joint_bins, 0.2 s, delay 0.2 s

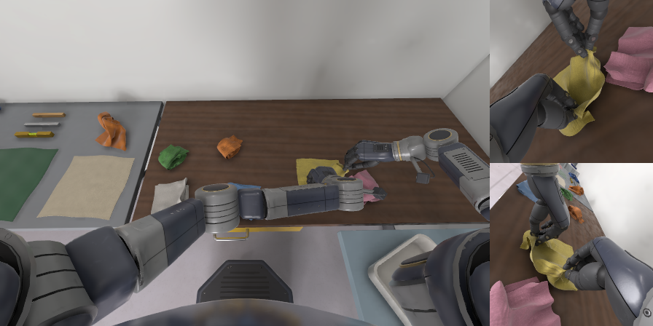R joints 73 68 -98 58 129 -75 -101, 464 -366 873, 7 24 -97, 29 92 25, 0, tips 15 48 123, 23 58 127, 5 45 122, -13 47 122, -28 49 109. L joints -45 52 -54 46 3 -76 81, 405 -269 830, 0 0 -100, -99 11 0, 0, tips 12 -42 124, 22 -50 126, 1 -51 125, -13 -47 122, -28 -49 109. Torso joints 622. Base. Head 0 57. Camera 103 -3 1469, 54 0 -84, 0 -100 0

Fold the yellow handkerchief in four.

128 128 128 128 128 128 128 0 128 128 128 128 128 128 128 128 128 128 128 128 128 128 128 130 128 128 133 128 124 125 0 128 128 128 128 128 128 128 128 128 128 128 128 128 128 128 128 128 128 128 128 128
